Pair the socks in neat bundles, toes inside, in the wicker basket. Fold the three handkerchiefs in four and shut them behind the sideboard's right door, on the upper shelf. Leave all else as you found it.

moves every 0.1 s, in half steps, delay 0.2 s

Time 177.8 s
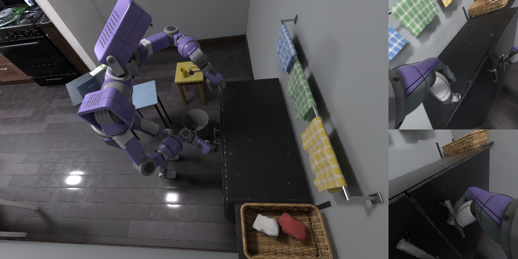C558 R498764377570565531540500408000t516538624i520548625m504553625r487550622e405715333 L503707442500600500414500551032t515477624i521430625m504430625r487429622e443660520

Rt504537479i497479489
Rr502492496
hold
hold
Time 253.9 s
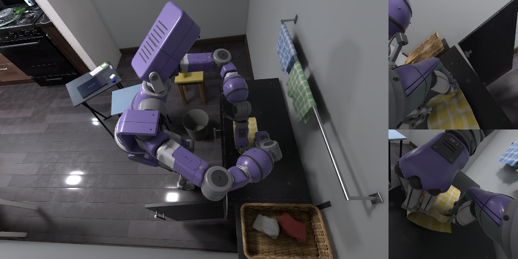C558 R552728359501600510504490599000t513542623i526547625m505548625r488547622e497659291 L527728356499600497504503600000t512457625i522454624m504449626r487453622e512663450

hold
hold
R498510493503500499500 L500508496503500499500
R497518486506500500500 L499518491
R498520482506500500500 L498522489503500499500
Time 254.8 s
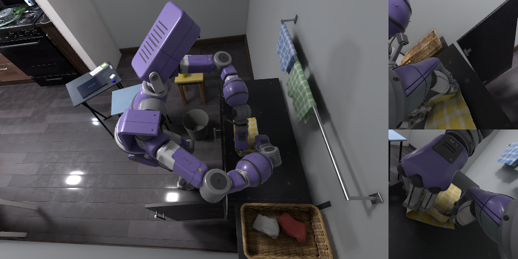C558 R552733355500599515504485599000t513542623i526547625m505548625r488547622e495663289 L527733353500600500504500600000t512457625i522454624m504449626r487453622e513664446

R500500500
Rt504518492i493490495r500501500
R501500498t503510496i494495498m500502499r499506501
R501500496t503493500i499509501m499512501r500513501
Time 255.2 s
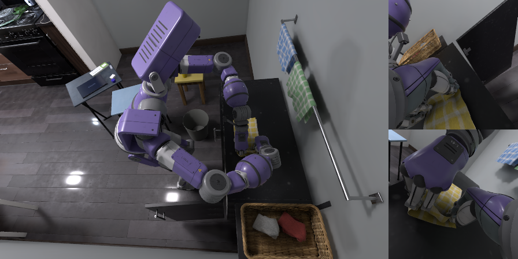C558 R552733355500599515504485599000t512542623i524548625m505548625r488547622e495663289 L527733353500600500504500600000t512457625i522454624m504449626r487453622e513664446

R500500496t505482501i501520501m499516500r499521500
R500500496498500499500t506480501i500524500m500519501r501515499
R500500496m500512500r501509499
R500500496t500494501i500507499r500506499
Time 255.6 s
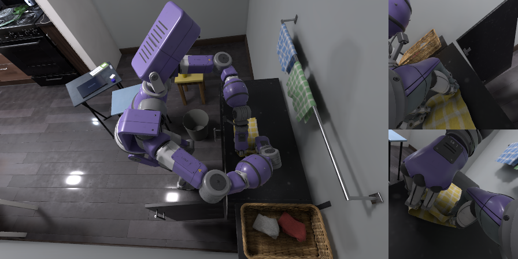C558 R552733354501599514504486599023t515527624i521565626m504566625r487566622e495663289 L527733353500600500504500600000t512457625i522454624m504449626r487453622e513664446

R500500496497500501500t499499501r500504500
R500500496i500499500
R500500496t500501500
R500502494498500499500
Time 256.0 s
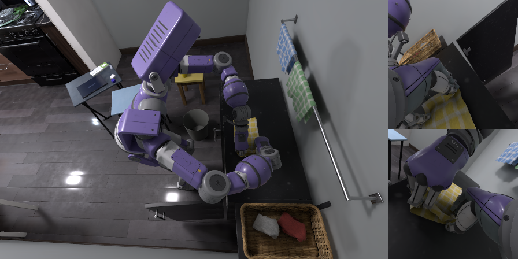C558 R552733353500599513504487599035t515522625i521572625m504571625r488571622e495663289 L527733353500600500504500600000t512457625i522454624m504449626r487453622e513664446

R500500494
R500500496
R500500496
R500500496497500501500
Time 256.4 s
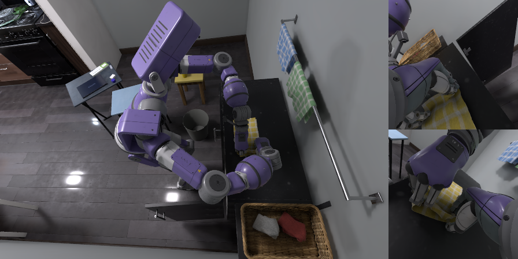C558 R552733352501599512504488599034t515522625i521571625m504571625r488572622e494662288 L527733353500600500504500600000t512457625i522454624m504449626r487453622e513664446

R500500496
R500500496
R500500496498500499500
R500500496
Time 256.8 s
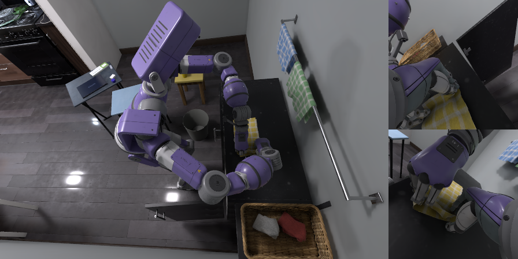C558 R552733351500599511504489599034t515522625i521571625m504571625r488572622e494662288 L527733353500600500504500600000t512457625i522454624m504449626r487453622e513664446

R499494491500500500500
R498490489504500500500
R501486487
R500486489504500500500
